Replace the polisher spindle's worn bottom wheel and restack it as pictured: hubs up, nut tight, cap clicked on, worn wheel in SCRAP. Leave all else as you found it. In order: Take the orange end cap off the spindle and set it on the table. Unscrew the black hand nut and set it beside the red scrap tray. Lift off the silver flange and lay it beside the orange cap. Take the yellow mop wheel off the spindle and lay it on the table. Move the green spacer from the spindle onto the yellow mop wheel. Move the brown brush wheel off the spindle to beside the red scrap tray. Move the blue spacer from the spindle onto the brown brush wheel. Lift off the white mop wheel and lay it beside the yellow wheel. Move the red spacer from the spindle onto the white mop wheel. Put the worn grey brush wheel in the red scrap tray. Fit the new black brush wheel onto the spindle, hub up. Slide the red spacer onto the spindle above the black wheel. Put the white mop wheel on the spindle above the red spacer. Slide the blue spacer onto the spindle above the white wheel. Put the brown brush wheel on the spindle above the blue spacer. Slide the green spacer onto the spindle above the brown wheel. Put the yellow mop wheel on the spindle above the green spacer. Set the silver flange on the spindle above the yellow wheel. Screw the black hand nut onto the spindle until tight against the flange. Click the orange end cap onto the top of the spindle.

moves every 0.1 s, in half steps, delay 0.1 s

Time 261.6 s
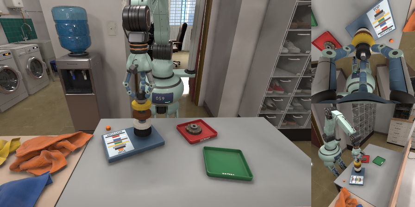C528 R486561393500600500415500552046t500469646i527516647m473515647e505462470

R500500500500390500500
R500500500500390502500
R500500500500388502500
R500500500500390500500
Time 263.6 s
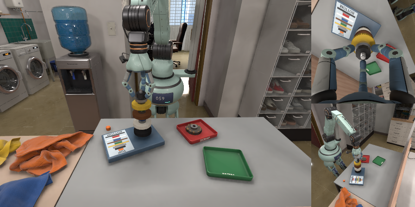C528 R486561393500600500589500545046t500469646i527516647m473515647e505462470

R500500500500390502500
R500500500500416500500
R500500500500458500500
hold
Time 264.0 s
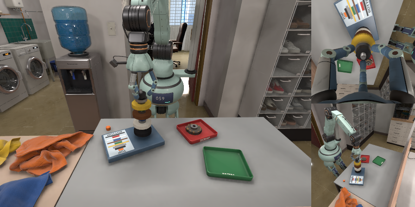C528 R486561393500600500541500591046t500469646i527516647m473515647e505462470

hold
hold
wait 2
R500504500
hold
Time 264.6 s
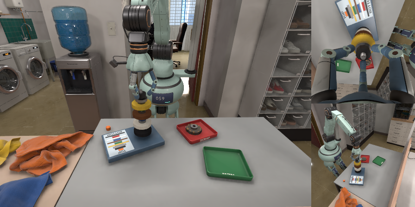C528 R486561393500600500539500592046t500469646i527516647m473515647e505462470

hold
hold
Rt500504500i496498500m505498500
hold
Rt500505500i496498500m505497500
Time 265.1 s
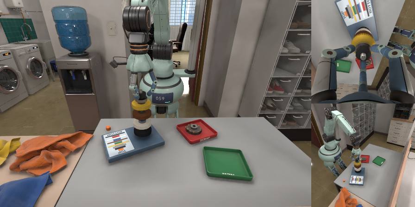C528 R486561393500600500539500592042t500471646i525515647m475515647e505462470

Rt500504500i496497500m504497500
Rt500504500i496497500m504497500
Rt500499500i498499500m501500500
Rt500507497i491495496m509495496
Rt500515494i482490491m518490490
Rt500520491i476486486m524486485
Rm524486486
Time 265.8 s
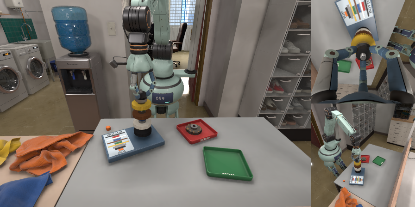C528 R486561393500600500539500592032t500476646i521512646m480512646e505462470

R500500500500508500500i477487487
R500498500500522500500
R500498500500550498500m523486487
R500498500500582498500
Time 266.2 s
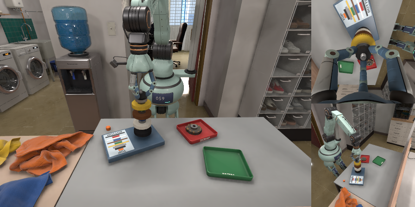C528 R486561393500600500551500586031t500476646i521511646m481512646e505462470

R500498500500602500500t500515493i479491489m519487489
R500498500500610500500t500513495i481492491m516488491
R500498500500612500500t500515494i479491490m519487490
R500498500500612500500t500517493i477490488m521486488
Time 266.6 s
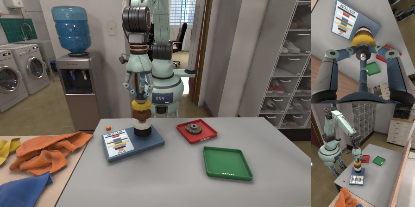C528 R486561393500600500598500518031t500476646i521511646m480512646e505462470

R500498500500612498500t500518492i476489487m522485487
R500498500500610498500
R500498500500612498500
R502498500500612500500
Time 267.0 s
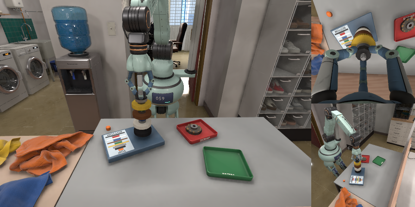C528 R486562393500600500585500448031t500476646i521511646m480512646e505462470

R500498500500612500500
R500498498500610498500
R500498498500610498500
R500498500500612498500
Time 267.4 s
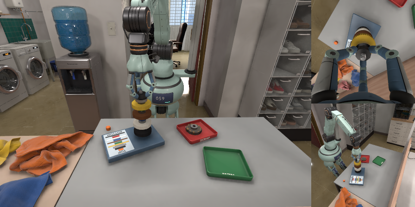C528 R486562393500600500518500402031t500476646i521511646m480512646e505462470

R500498500500610500500
R500498498500610500500
R500498498500610498500
R500498500500610498500
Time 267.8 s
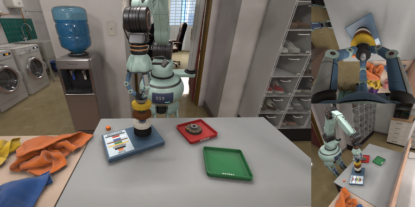C528 R486562393500600500440500420031t500476646i520511646m480511646e505462470

R500498500500612500500i476490487m523485486
R500498500500610500500
R500496500500610500500
R500496500500612500500
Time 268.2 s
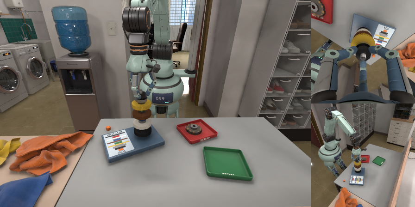C528 R486562393500600500400500490031t500476646i520511646m480511646e505462470

R500498500500612500500
R500496500500610500500
R500496500500610500500
R500496500500612500500
